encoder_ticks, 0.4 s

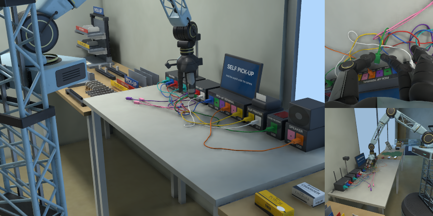R joints 26 49 8 103 -20 28 -43, 690 -238 114, 2 -6 -100, 77 64 -3, 12, tips 0 -21 175, 30 94 176, 0 14 177, -30 94 176. Torso joints 634. Base. Camera -932 -1194 705, 78 53 -33, 55 -83 -4
2338,2603,2140,3216,1824,2369,1561,12,0,-21,175,30,94,176,0,14,177,-30,94,176,634,0,0,2048

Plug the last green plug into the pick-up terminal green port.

2414,2703,2228,3102,1710,2395,1278,0,0,-6,169,30,94,176,0,-6,168,-30,95,176,634,0,0,2048
